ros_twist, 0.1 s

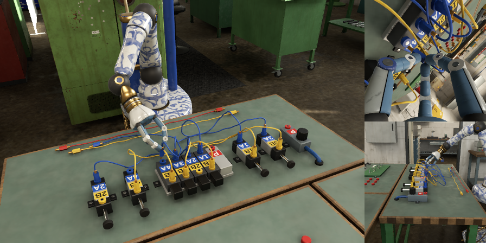R 613 -147 113, 72 28 -63, 60 21 77, 8, tips 0 -17 146, 9 4 145, -9 5 145. Base. Camera 1383 -368 701, -79 31 -53, 39 92 -3

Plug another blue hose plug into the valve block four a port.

twist: {linear: {x: 0.004, y: 0.002, z: 0.001}, angular: {x: 0.24, y: -0.23, z: 0.45}}
gripper: {position: 0.000}
thumb: {thumb_x: 0.000, thumb_y: 0.000, thumb_z: 0.000}
index: {index_x: 0.000, index_y: 0.000, index_z: 0.000}
middle: {middle_x: 0.000, middle_y: 0.000, middle_z: 0.000}
cmd_vel: {linear: {x: 0.000, y: 0.000}, angular: {z: 0.00}}
